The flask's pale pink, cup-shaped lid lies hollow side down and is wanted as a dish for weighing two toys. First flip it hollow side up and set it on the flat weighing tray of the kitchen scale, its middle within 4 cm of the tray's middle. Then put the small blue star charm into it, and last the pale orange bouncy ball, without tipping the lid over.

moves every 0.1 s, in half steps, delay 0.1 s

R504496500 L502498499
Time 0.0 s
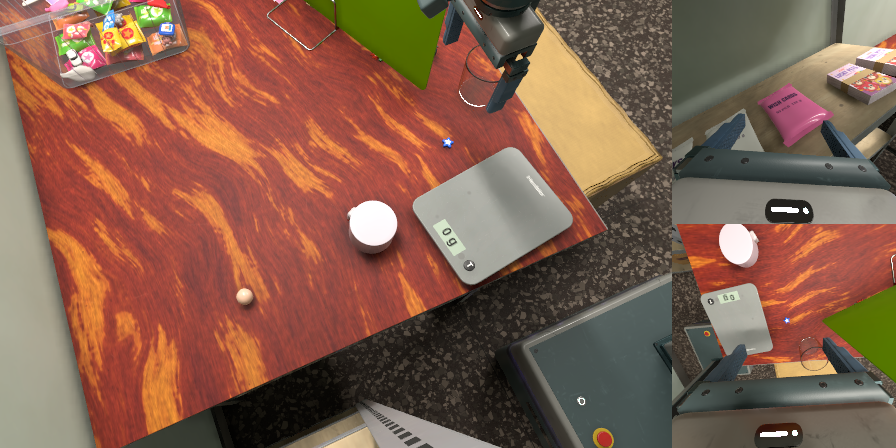C570 R545636350500600500461500592110e608531392 L553627125407537503516533593110e685624158

hold
R501498502499500503500
R495502503498500505500e511518503
R488508504496500509500e520536507
R484516504495502512500e533556510
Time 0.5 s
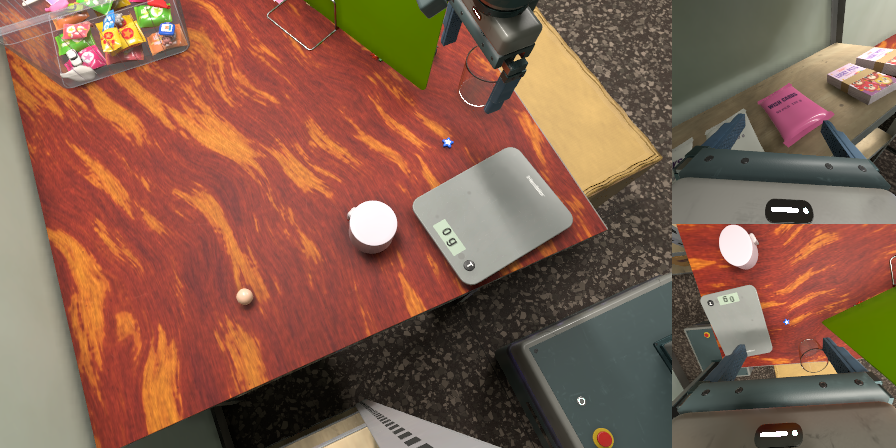C570 R543637350497600498460500592110e609534393 L552627125407537503516533593110e685624158

R477522503493502517500e536570508
R473530501493502520500
R468534495492502523500
R465542490492504523500 L504498498
R463546482491504525500
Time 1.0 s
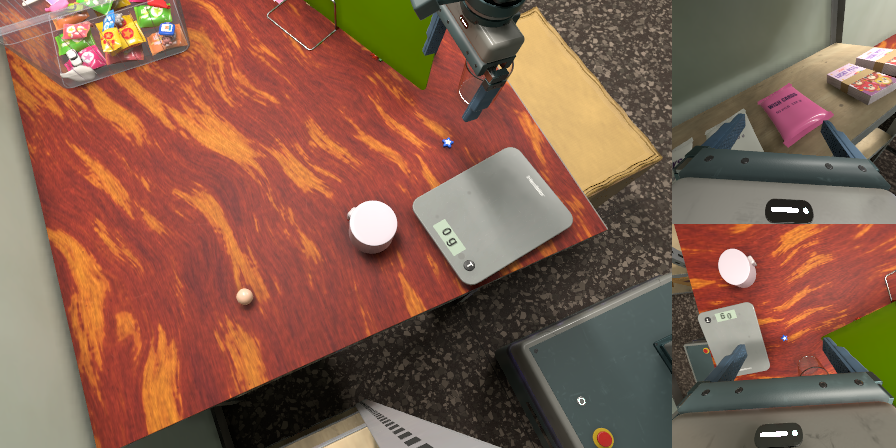C570 R536645350482598493462500593110e618552393 L553627125407537503516533593110e685624158

R461552471491504525500
R458554461491504525500
R458556448493504524500
R458556436492504523500
R460554426494502522500
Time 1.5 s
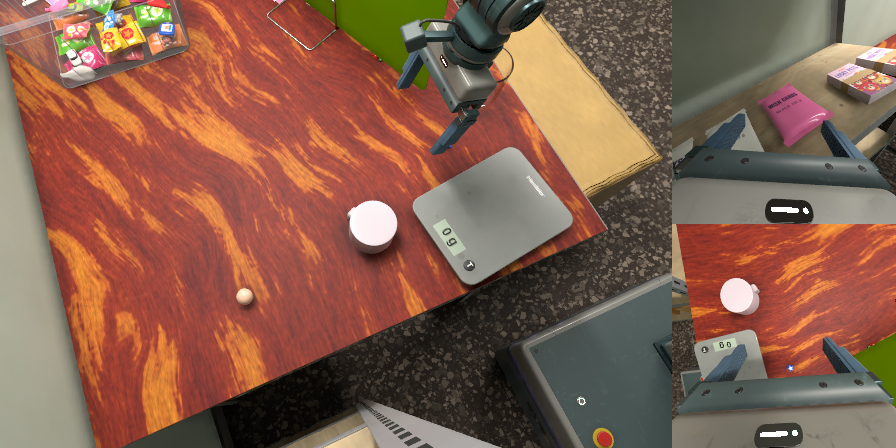C570 R527657341467594488465500594110e626581383 L553627125407537502516533593110e685624158

R461548419493502520500
R465542414493500517500
R468536412494500515500
R470530416495500512500
R474522423497500511500
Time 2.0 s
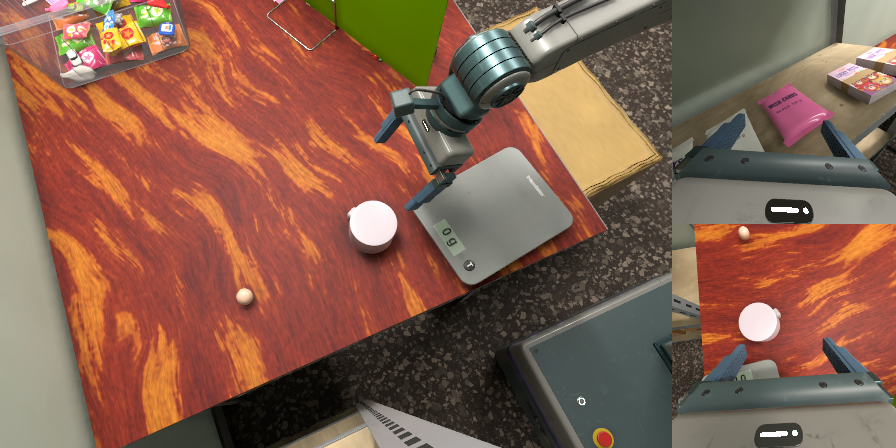C570 R519667323456588483465500594110e627603364 L553627125407537502516533593110e685624158

R481514435498500508500
R487508450498500505500
R493504465498500505500
hold
hold
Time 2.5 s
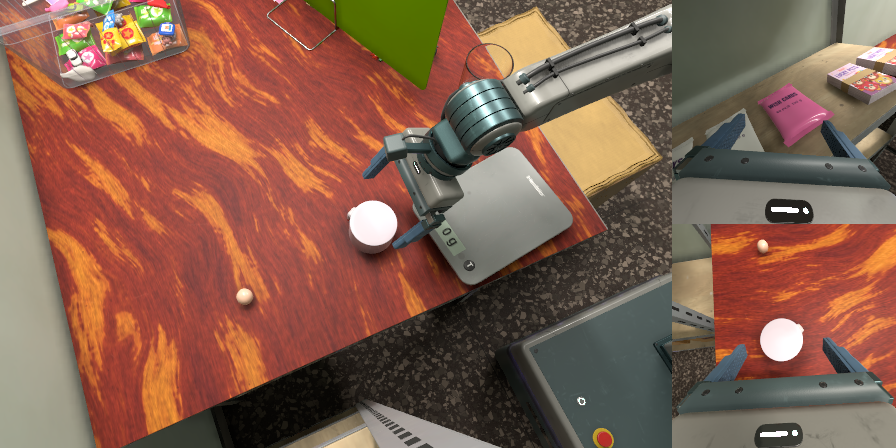C570 R516669313452586482465500594110e627611354 L553627125407537503516533593110e685624158

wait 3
R502496499
R502494499
hold
R503494501
hold
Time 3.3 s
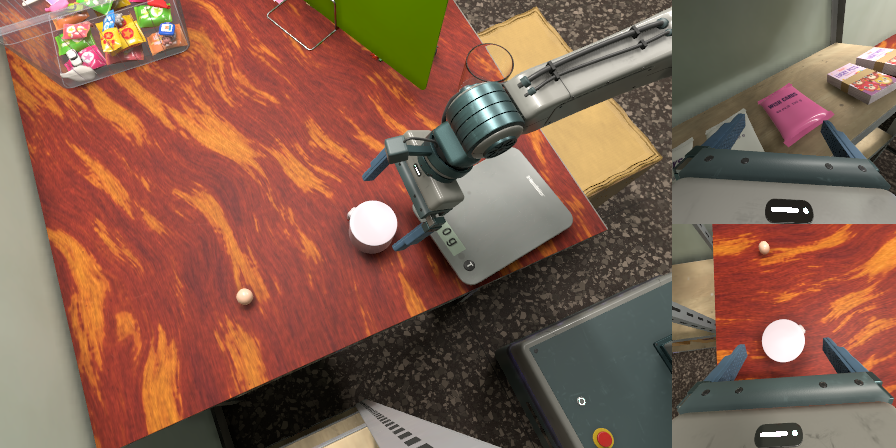C570 R516669313451586482465500594110e627611354 L553627125407537503516533593110e685624158

hold
hold
R495522496495498512494
R486544492492498523500
R483562489488500529500
R481560490489500531500
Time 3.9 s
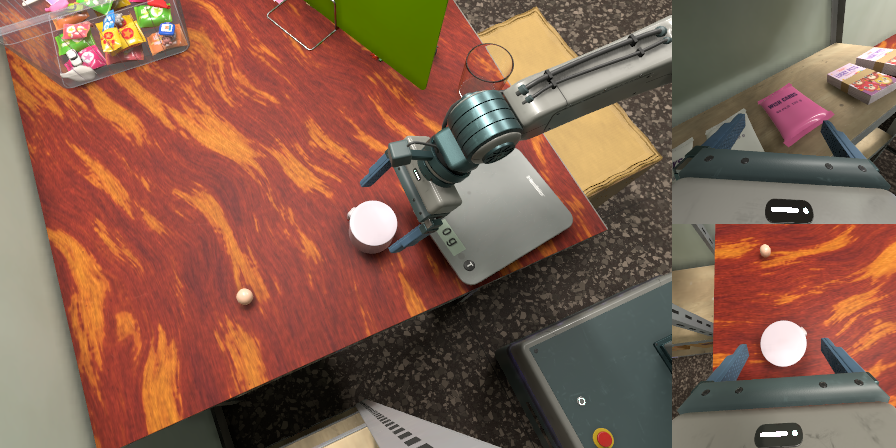C570 R514675312443580478464500593104e629613351 L553627125407537503516533593110e685624158

R484558491491500525500
R485550494493500517500
R491530496
R496514497
hold
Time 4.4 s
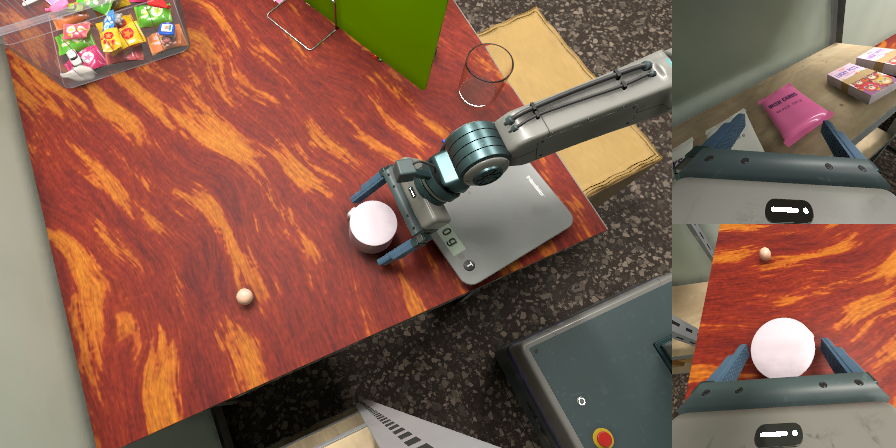C570 R511685310435571475464500593104e630617345 L553627125407537503516533593110e685624158

R502498499501500502460
R503496501501500502460
R503496501500500500460
R502496499500500500460
R500496500500500500460
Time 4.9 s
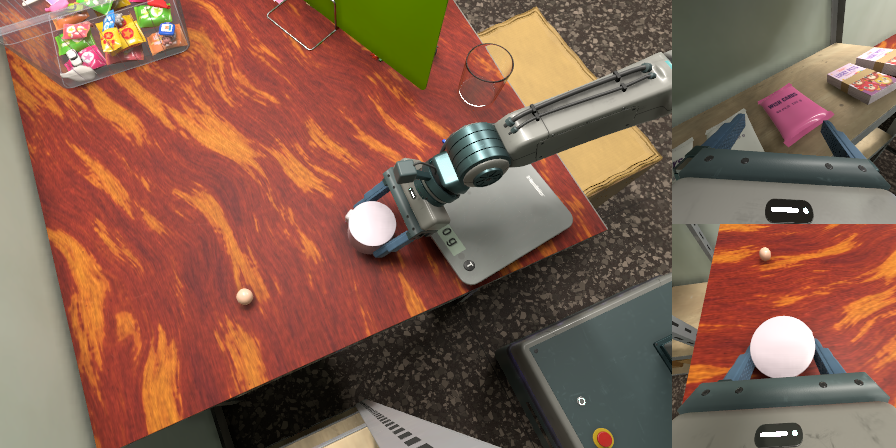C570 R511685311434571475464500593074e630617345 L553627125407537503516533593110e685624158

R502496499500500500490
R502496499500500500490
R502496499500500500490
hold
hold
R503498501
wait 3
R503486501509494491500
R503476501519488481500
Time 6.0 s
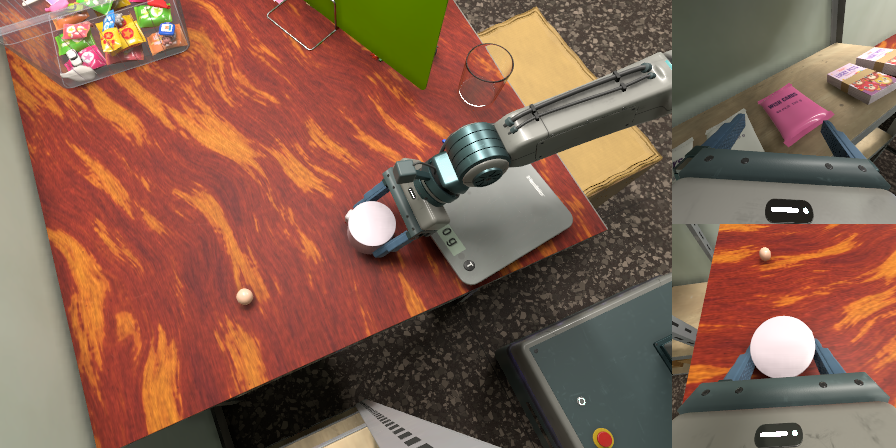C570 R511685311435572475464499593074e630617345 L553627125407537503516533593110e685624158

R503468501527484474500
R505470502530484472500
R505476502532484471500
R505480502532482471500
R505484502529482470500
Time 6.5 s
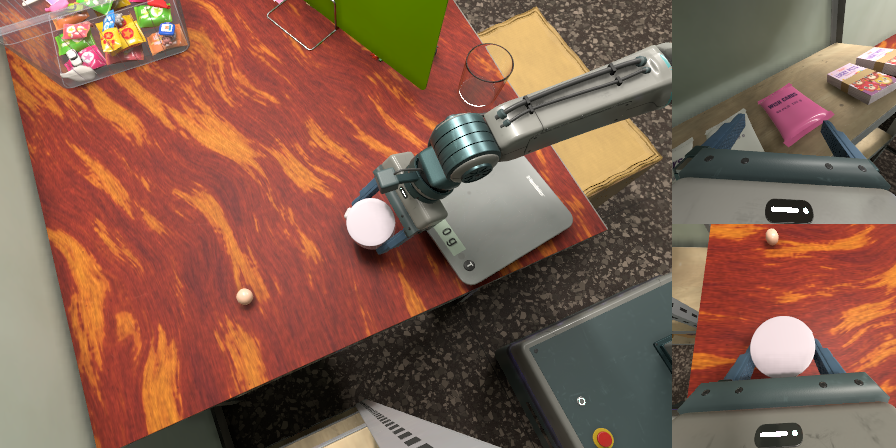C570 R511680311454588486451488586074e622616343 L553627125407537503516533593110e685624158

R506488503529484470500
R505490504529484470500
R505490504530484472500
R505490502530482472500
R505490502530484472500
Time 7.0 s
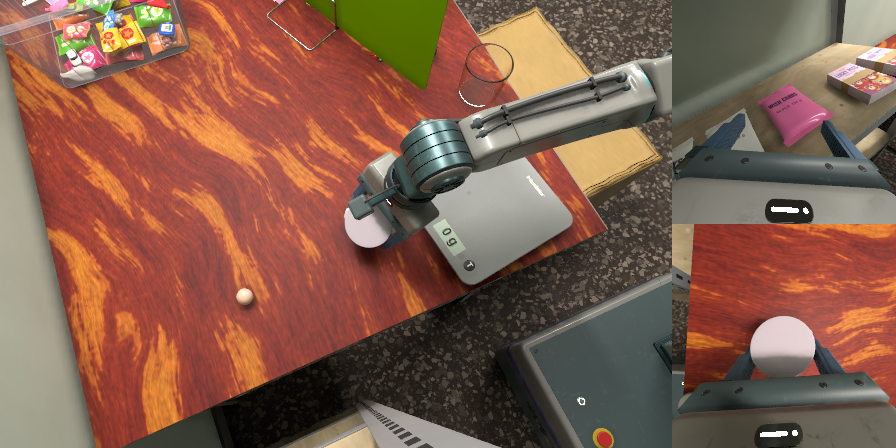C570 R512678312476597502437482576074e613616334 L553627125407537502516533593110e685624158

R505490502529484470500
R505492502529484470500
R505494504531482469500
R504494503530482472500
R505494504530482472500
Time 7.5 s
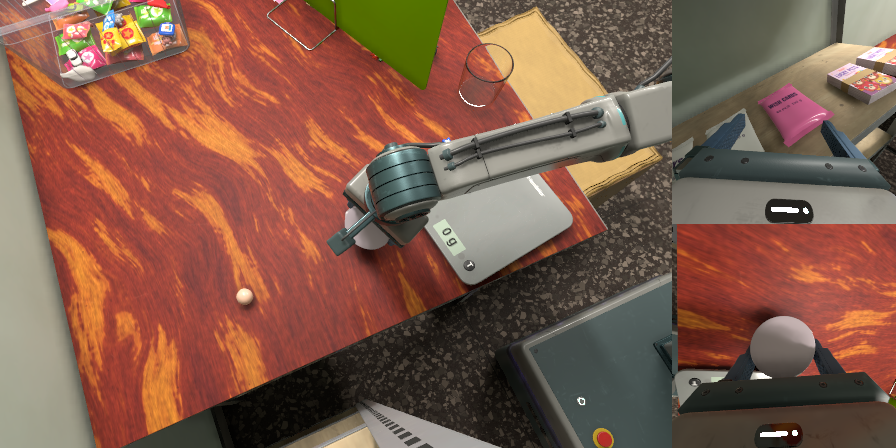C570 R513677312496597522424482563074e603615321 L553627125407537502516533593110e686624158

R505496502530484472500
R505496502530484472500
R504496503530484472500
R504498503530482472500
R504500503530482472500
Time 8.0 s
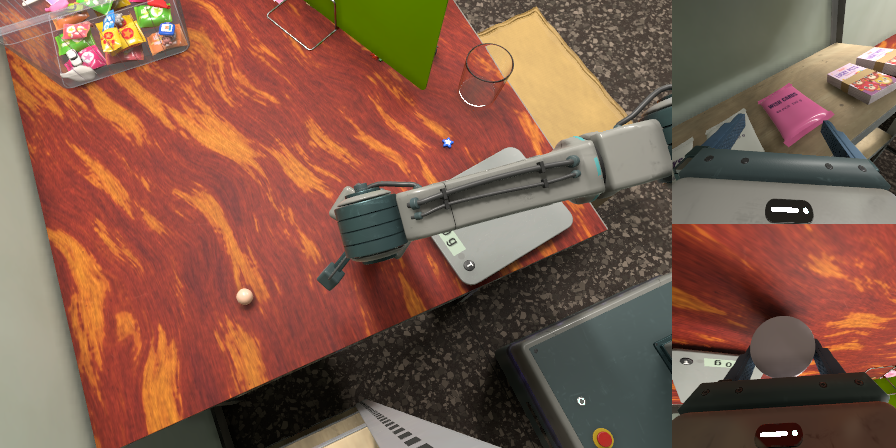C570 R513677313512589544414487549074e594612308 L553627125407537502516533593110e686624158

R504502503530482472500
R504504503530484472500
R504506503529484470500
R503506501529484473500
R503502501519488481500
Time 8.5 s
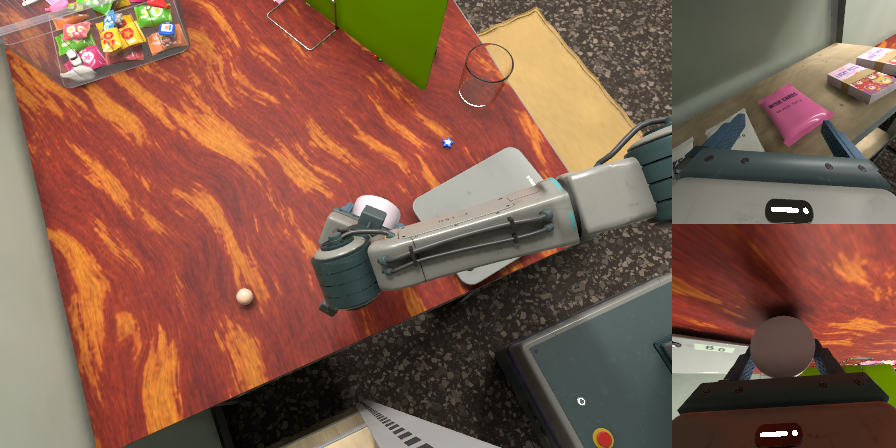C570 R514679314523573565407498536074e583604295 L553627125407537502516533593110e686624158

hold
hold
hold
hold
hold
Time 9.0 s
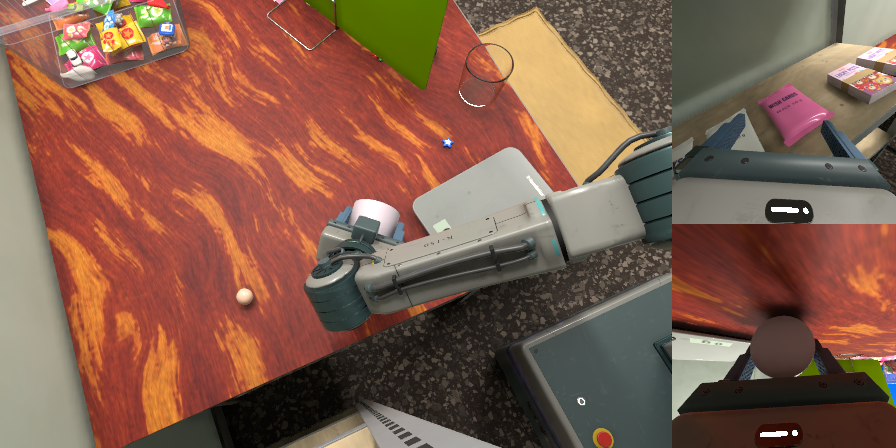C570 R514679314524569568406501533074e580601292 L553627125407537503516533593110e686624158

hold
R503506501503500501500
R503512501503500501526
R504512500
hold
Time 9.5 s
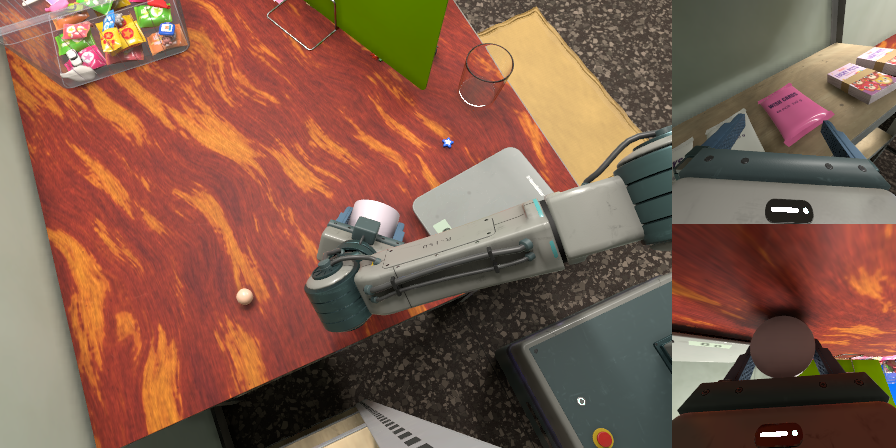C570 R513681314524568569406500533074e577598290 L553627125407537503516533593110e686624158

R504498500
hold
hold
R503496501496500502500
R503498501485500506500
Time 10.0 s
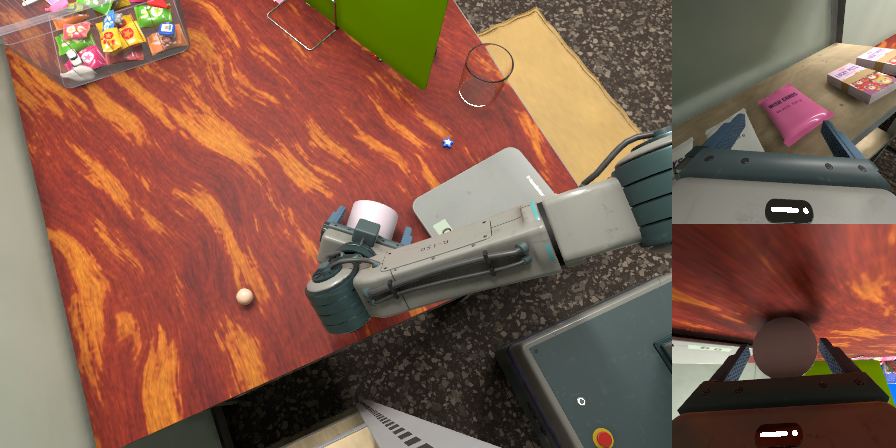C570 R513682314524569569406500533100e578598290 L553627125407537503516533593110e686624158

R502500499471500509500
R504500500461500512500
R503500496456498515500
R503500496454498516500
R500500496454498516500
